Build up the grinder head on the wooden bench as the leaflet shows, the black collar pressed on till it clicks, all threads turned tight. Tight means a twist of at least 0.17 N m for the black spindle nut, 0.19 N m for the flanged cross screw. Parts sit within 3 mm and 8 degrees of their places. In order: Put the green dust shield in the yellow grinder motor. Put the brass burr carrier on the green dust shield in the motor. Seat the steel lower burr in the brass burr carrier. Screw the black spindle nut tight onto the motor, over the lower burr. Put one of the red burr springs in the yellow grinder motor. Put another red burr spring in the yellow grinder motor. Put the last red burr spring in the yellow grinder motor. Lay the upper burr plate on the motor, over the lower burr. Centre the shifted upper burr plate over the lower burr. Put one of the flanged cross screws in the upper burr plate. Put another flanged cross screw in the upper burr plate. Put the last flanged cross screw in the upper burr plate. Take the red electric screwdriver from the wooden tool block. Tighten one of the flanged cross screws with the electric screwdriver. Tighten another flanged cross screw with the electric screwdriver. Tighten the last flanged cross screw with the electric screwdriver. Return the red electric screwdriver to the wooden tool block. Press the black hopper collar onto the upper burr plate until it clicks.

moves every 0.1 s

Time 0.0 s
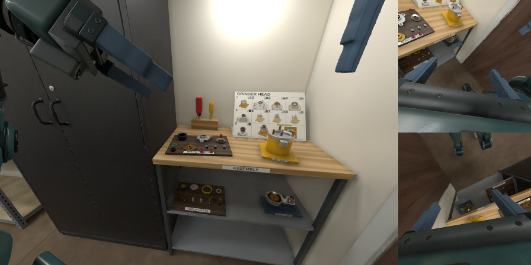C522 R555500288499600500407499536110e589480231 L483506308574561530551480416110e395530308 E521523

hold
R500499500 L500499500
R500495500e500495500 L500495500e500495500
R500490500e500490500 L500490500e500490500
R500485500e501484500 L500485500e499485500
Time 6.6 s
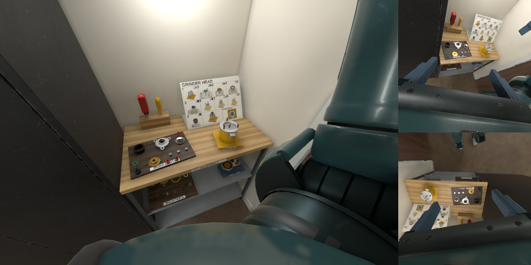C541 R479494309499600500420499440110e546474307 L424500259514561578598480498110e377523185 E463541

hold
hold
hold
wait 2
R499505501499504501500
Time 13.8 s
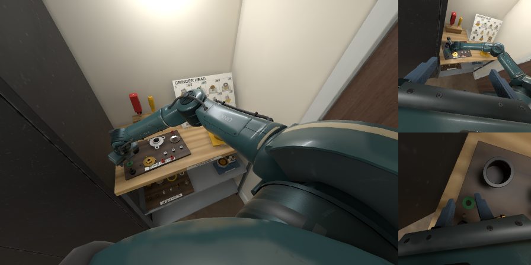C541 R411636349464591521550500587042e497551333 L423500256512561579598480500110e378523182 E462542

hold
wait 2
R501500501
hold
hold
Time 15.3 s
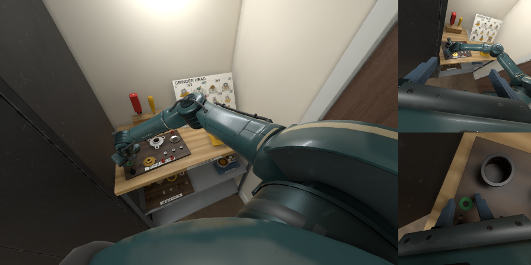C541 R412640349464591521550500587042e498554333 L423500256512561579598480500110e378523182 E462542

R500506500
R500506500
R500506500
R500500500
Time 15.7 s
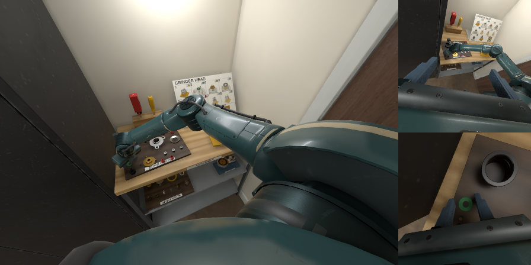C541 R412641350463591521550500587042e497555333 L423499256512560579598480500110e378523182 E462542

hold
hold
hold
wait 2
R500500500500500500483
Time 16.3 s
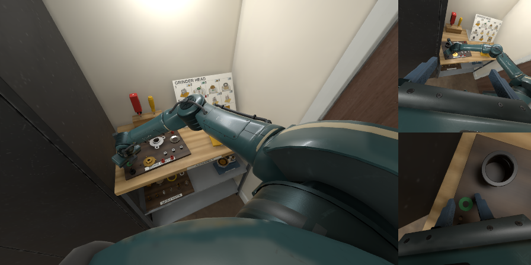C541 R412641350464591521550500587042e497555332 L423500256512561579598480500110e378523182 E462542

R501500500
hold
hold
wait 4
R499500500
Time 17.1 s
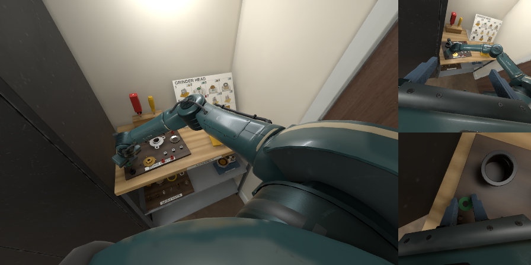C541 R412641350464591521550500587029e498555333 L423500256512561579598480500110e378523182 E462542

hold
hold
hold
R500492500
R502482501500501500500
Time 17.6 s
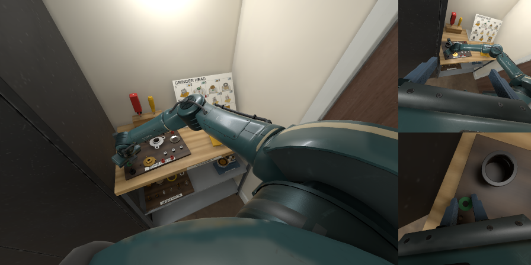C541 R412640349464591521550500587029e498554333 L423500256512561579598480500110e378523182 E462542

R511471506500504500500
R522466510500507500500
R535467516500510500500
R543471519500511500500
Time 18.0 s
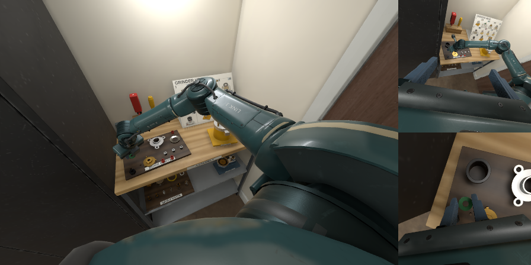C541 R420627353466591525558499582029e506544339 L423500256512560579598480500110e378523182 E462542

R548476521500510500500
R549479522500509500500e542477514
R550482522500509499500
R550483522499510499500
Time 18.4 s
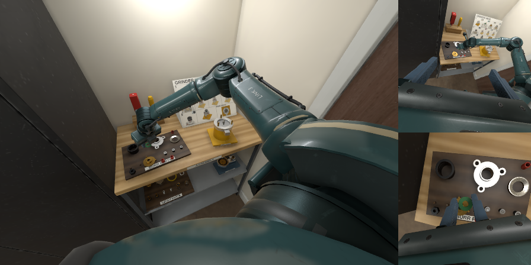C541 R440618362469590530568500573029e524534345 L423499256512560579598480500110e378523182 E462542

R551485523499510500500
R552486523500509500500
R552488523500509500500e546491500
R552489523500509499500
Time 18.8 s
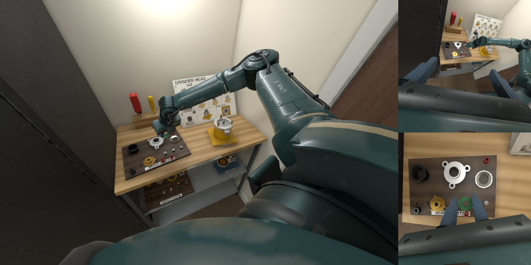C541 R462612372473591533578500563029e544530347 L423499257512561579598480500110e378523182 E462542

R551489522500509499500e547501495
R552490522500509500500e547509493
R552491523500509500500e546507490
R553491524500509500500e541504488
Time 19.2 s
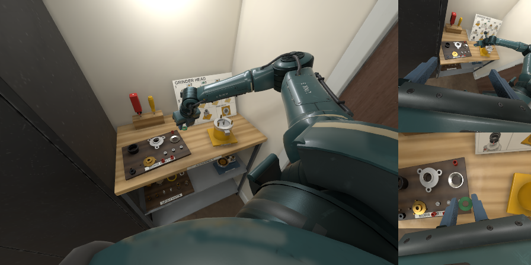C541 R483608381478591536585500552029e564532344 L423499256512560579598480500110e378523182 E462542

R552491523500509500500e538502486
R552493522500509499500
R552494523500509499500
R553494523500510500500
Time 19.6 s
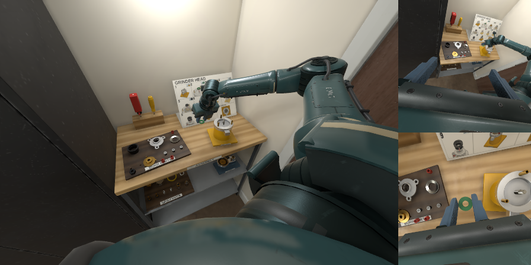C541 R505604390483591539591500541029e579533337 L423499256512560579598480500110e378523182 E462542

R553495523500510500500
R551497522500510500500
R545499520500510500500
R538502516500510500500
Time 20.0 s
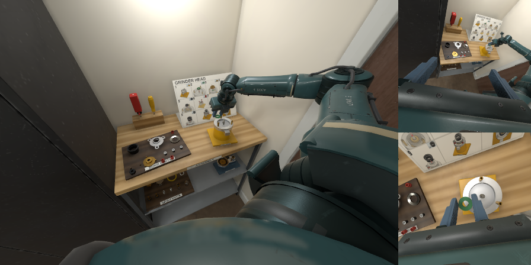C541 R526603399488591540596500527029e589537331 L423499256512560579598480500110e378523182 E462542

R526504511500508500500
R516505507500506499500
R506504503500504499500
hold
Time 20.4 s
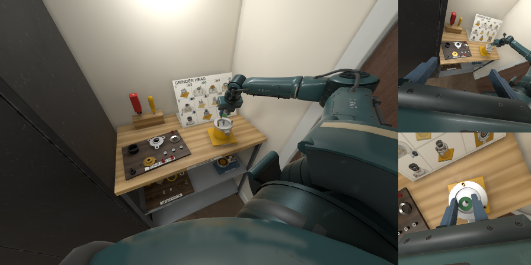C541 R534605403493591541598499518029e591538330 L423499256512561579598480500110e378523182 E462542

hold
hold
R500505501
R500509501
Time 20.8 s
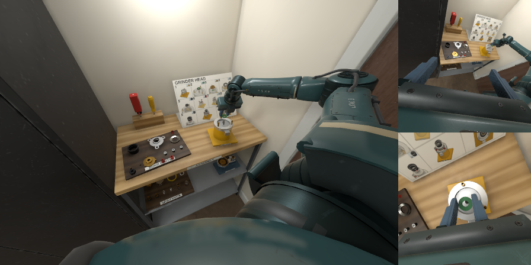C541 R534606403493591541598499518029e591538330 L423499256512560579598480500110e378523182 E462542

R501511501
R501509501
R500505501
hold
